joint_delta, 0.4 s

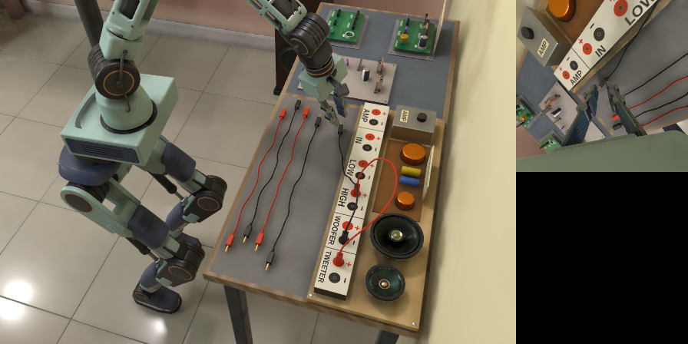R joints -37 28 -43 105 43 46 4, 568 85 923, 26 20 -95, -50 -81 -30, 21. Torso joints 276. Base. Camera 630 -831 1801, -19 61 -77, 97 24 -5

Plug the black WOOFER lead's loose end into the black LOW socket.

R587555517414552648577500
